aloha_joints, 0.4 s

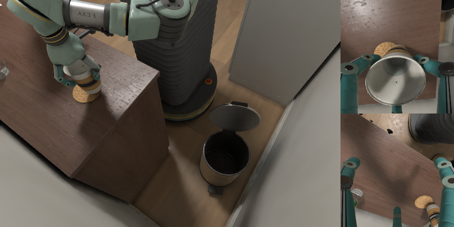R joints 115 44 -96 108 -109 118 114, 449 -218 1028, 0 0 -100, 0 100 0, 142, tips 0 -82 147, 71 41 147, -71 41 147. L joints 93 14 -75 69 139 -133 34, 577 68 969, -3 -2 -100, -33 94 -1, 67, tips 0 42 146, 36 -22 147, -35 -21 147. Torso joints 284. Camera 750 545 1480, -35 -31 -88, -56 82 -6
[1.625, 0.245, -1.315, 1.204, 2.419, -2.324, 0.596, 0.47, 0.000, 0.042, 0.146, 0.036, -0.022, 0.147, -0.035, -0.021, 0.147, 2.015, 0.776, -1.671, 1.883, -1.904, 2.064, 1.985, 1.00, 0.000, -0.082, 0.147, 0.071, 0.041, 0.147, -0.071, 0.041, 0.147, 0.284]

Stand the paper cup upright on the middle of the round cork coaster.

[1.612, 0.131, -1.299, 1.064, 2.347, -2.301, 0.544, 0.37, 0.000, 0.034, 0.145, 0.027, -0.016, 0.145, -0.025, -0.015, 0.145, 2.015, 0.776, -1.670, 1.885, -1.904, 2.065, 1.986, 1.00, 0.000, -0.082, 0.147, 0.071, 0.041, 0.147, -0.071, 0.041, 0.147, 0.284]
